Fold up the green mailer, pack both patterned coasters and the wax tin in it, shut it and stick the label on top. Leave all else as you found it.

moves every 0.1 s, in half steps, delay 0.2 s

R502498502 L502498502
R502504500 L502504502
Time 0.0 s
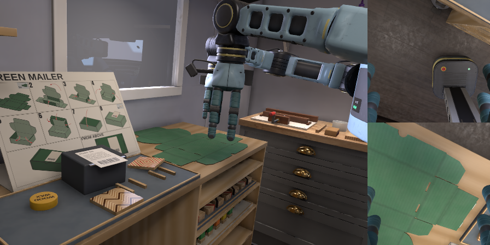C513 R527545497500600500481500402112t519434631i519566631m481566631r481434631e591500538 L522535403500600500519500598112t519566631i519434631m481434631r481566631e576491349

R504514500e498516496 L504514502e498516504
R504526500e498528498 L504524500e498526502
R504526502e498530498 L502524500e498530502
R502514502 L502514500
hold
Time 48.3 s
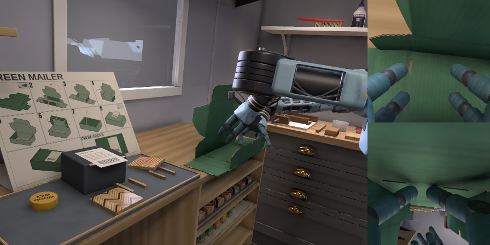C513 R567578529447559439581513443009t519481631i519505630m481592615r481405613e671533555 L540562491460585534543485589045t518531631i519469631m481469631r481531631e536506402

Ri500507503m500496503r500506505 L426524434524436425500
Ri500510504m500495503r500508507 L426526434524436423500
L426526436522436423500
Rm500498501r500511509 L429528442520438425500
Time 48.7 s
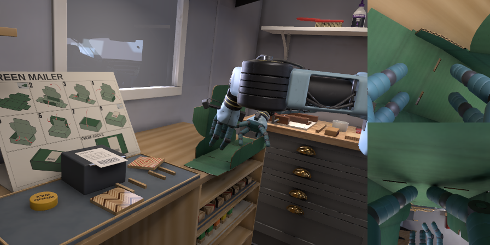C513 R567578529447559439581513443009t519481631i519506629m481589617r481405613e671534555 L530565481484592535502464593045t518531631i519469631m481469631r481531631e536510388

Rm500503498r500512509 L431528454516438427500
L435528475510442427500
L438528497504444428500
L443528525496450428500
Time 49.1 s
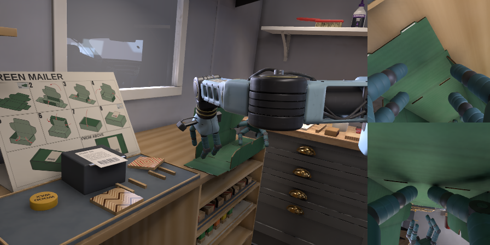C513 R567578529447559439581514443010t519481631i519507630m481588618r481408615e671534555 L518570470513588546446467577045t518531631i519469631m481469631r481531631e539517375

L450526539490456432500
L466518536491470452500
L483512523
R500532504
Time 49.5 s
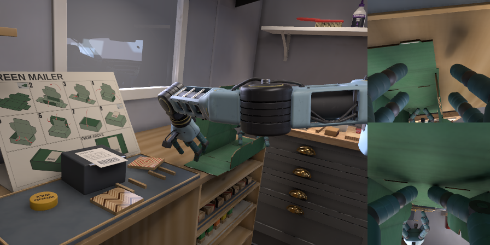C513 R567578530447559439581514443010t519481631i519507630m481589617r481410616e671533555 L510573473533580550421495561045t518531631i519469631m481469631r481531631e537520383

hold
hold
hold
L496502506
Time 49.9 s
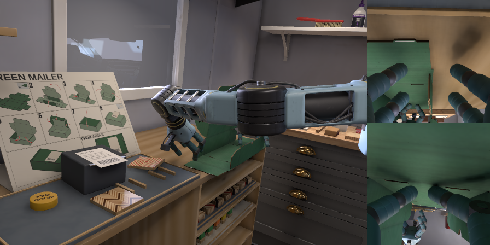C513 R567578530447559439581513443010t519481631i519507630m481589617r481411617e671534555 L509574475536579550418500558045t518531631i519469631m481469631r481531631e536522388

L494502506
L494504506
L494504506
hold
hold
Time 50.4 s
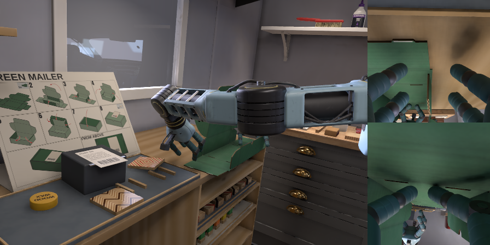C513 R567578530447559439581513443010t519481631i519507630m481589617r481411617e671534555 L509574475535579550418500558045t518531631i519469631m481469631r481531631e536522389

hold
R500532504500502496500 L505502516500498500500t500489500i500511500m500511500r500489500
R500530504500504496500 L511502525500496500500t500488500i500512500m500512500r500488500
R500530506500506498500 L518504533500494500500t500488500i500512500m500512500r500488500
R500528506502506498500 L518504535500494500500t500492500i500511500m500511500r500488500
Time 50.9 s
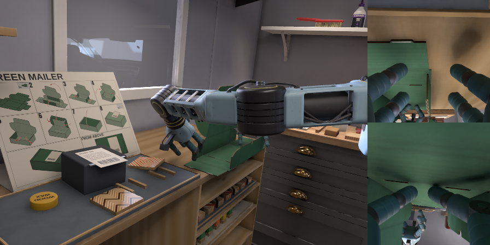C513 R567578530447559439580513442010t519481631i519507630m481589617r481411617e671533555 L509574476535579551418499557036t518526631i519473631m481473631r481527631e536522389

R498528506502506498500 L518504535498494498500t500493498i500510497m500510497r500490497
R498528504502506496500 L516502535498494500500t500496500i500504500m500504500r500496500
R500528504500506498500 L516502533500492500500t500493498i500510497m500509497r500490497e498492508
R500528504500504498500i500500502m500502499r500496498 L516504531500492500500t500487495i500520491m500520491r500480491
